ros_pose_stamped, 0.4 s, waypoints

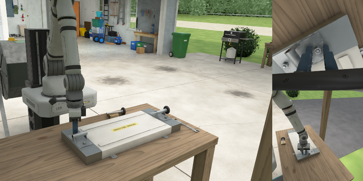R 424 -87 64, 0 0 -100, -89 46 0, 21. Base. Camera 1263 -531 563, -69 65 -31, 67 74 6
pose: {position: {x: 0.4239, y: -0.0868, z: 0.0636}, orientation: {x: 0.520, y: -0.854, z: 0.000, w: 0.001}}
gripper: {position: 0.0209}
base: {forward: 0.0000, left: 0.0000, turn_left: 0.000}

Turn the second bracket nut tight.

pose: {position: {x: 0.4239, y: -0.0867, z: 0.0635}, orientation: {x: 0.520, y: -0.854, z: 0.000, w: 0.001}}
gripper: {position: 0.0069}
base: {forward: -0.0002, left: 0.0000, turn_left: 0.000}
